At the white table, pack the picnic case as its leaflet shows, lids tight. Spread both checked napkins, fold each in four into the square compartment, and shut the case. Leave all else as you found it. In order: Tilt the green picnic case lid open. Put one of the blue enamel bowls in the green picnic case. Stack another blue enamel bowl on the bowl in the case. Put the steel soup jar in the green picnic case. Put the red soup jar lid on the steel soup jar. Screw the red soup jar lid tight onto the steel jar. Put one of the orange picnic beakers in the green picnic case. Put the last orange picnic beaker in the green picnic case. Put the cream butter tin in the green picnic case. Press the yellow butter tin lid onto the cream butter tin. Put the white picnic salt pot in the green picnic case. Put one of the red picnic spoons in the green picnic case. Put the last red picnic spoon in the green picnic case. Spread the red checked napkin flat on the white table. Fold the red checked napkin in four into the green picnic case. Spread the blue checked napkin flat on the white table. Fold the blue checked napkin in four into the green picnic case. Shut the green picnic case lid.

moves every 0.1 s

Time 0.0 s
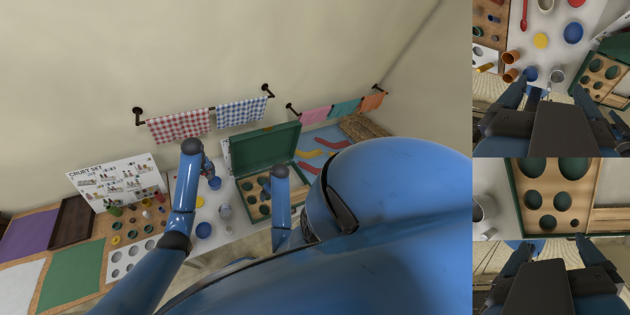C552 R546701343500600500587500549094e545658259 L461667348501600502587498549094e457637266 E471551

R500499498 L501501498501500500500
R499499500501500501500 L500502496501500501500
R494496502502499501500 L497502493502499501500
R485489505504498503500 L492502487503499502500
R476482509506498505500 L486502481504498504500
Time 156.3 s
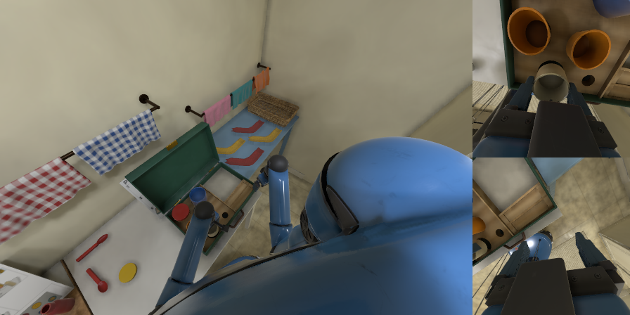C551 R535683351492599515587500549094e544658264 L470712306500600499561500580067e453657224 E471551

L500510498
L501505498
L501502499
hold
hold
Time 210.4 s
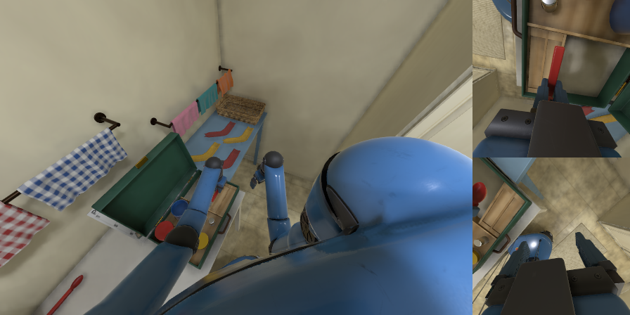C551 R530683358492599515587500549094e540658276 L474701356500600500409500542015e458634278 E471551

hold
R501502499 L501502499
R500510500e500509500 L500510500e500509500
R499518501e500518500 L499518501e500518500
R499523501e500522499 L499523501e500521500
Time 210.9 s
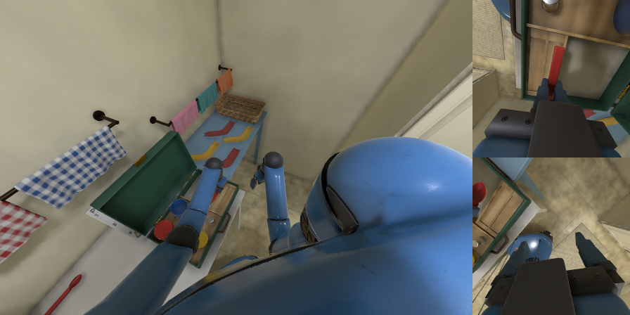C550 R530683358492599515587500549094e539658277 L474702357500600500409500542015e458635279 E471551

R500524500e500520499 L500524501e500520501
R501522499e500520499 L501521500e500520500
R501517499e500520501 L501516499e500521499
R500509499e500517503 L500510499e500518499
hold
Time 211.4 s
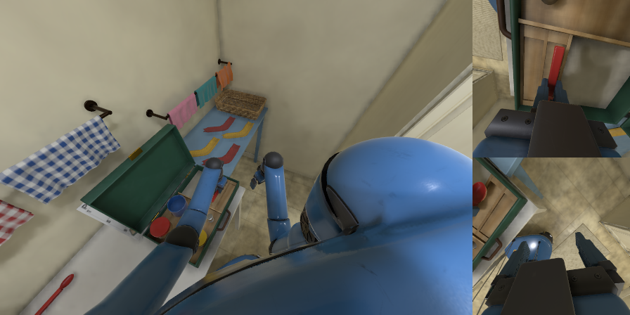C550 R530683358492599515587500549094e539658277 L474701357500600500409500542015e458635279 E471551

hold
hold
R500501500
hold
L501500500
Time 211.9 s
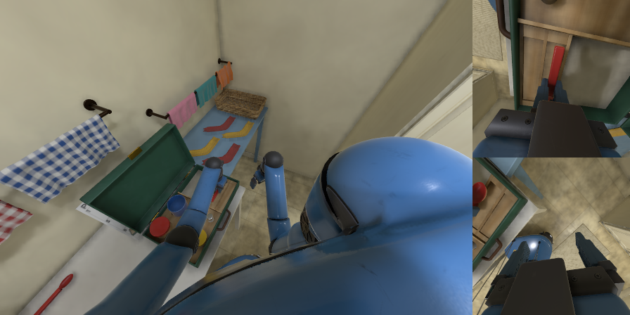C550 R530682358492599515587500549094e539658277 L474701357500600500409500542015e458635279 E471551

L502502501
L503504502
L502505501
L501505500
L500505500
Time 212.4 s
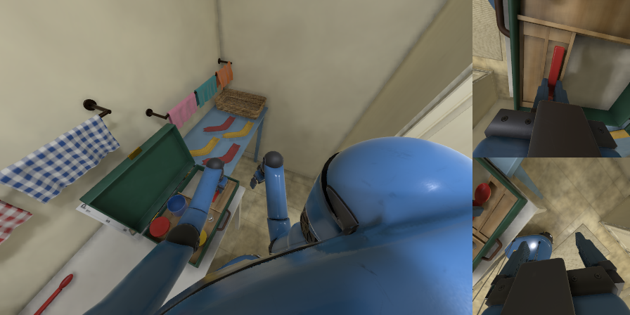C550 R530682358492599515587500549094e539658277 L475703357500600500409500542015e458634280 E471551

L500505500
L500505500
L500504500
L500504500
L500505500
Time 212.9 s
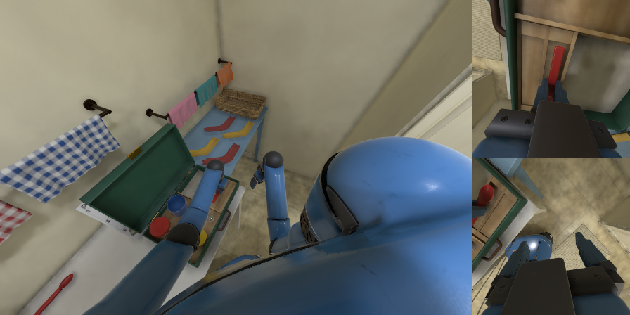C550 R530682358492599515587500549094e539658277 L475706357500600500409500542015e459633280 E471551

L500504500
L500504500
L500503500
L500502500
L500502499
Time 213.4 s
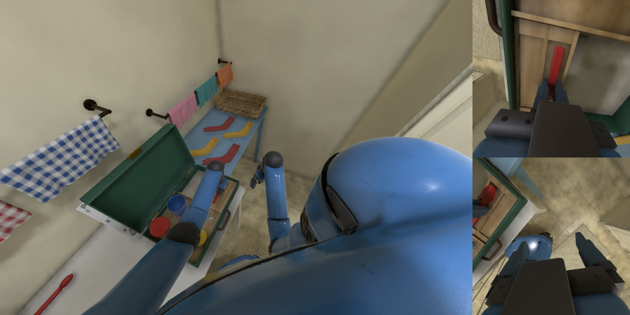C550 R530682358492599515587500549094e539658277 L475708357500600500409500542015e459632281 E471551

hold
hold
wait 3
L499499501
hold
hold
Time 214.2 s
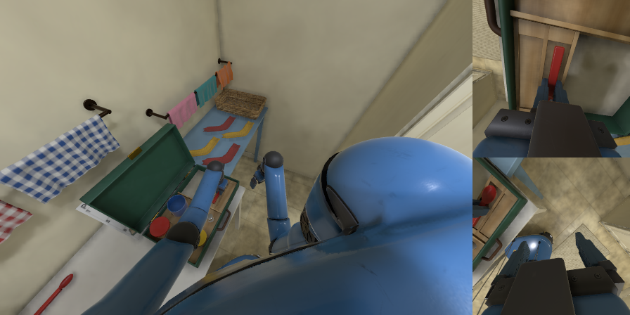C550 R530682358492599515587500549094e539658277 L475708357500600500409500542015e459632281 E471551

L499499500500500500510
L499499500500500500508
hold
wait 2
L496500502
hold
